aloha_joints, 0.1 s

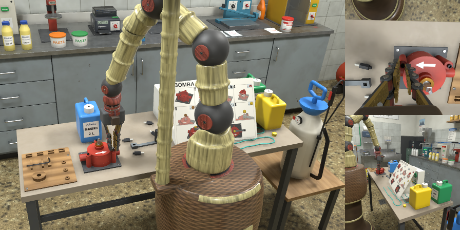R joints -36 10 42 104 0 24 -149, 393 269 85, 0 0 -100, -10 100 0, 11. Torso joints 295. Base. Camera -930 528 1012, 81 -32 -50, -33 -94 6
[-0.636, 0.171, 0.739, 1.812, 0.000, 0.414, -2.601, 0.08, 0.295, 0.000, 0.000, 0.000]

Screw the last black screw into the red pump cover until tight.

[-0.637, 0.173, 0.739, 1.810, 0.000, 0.415, -2.601, 0.00, 0.295, 0.000, 0.000, 0.000]
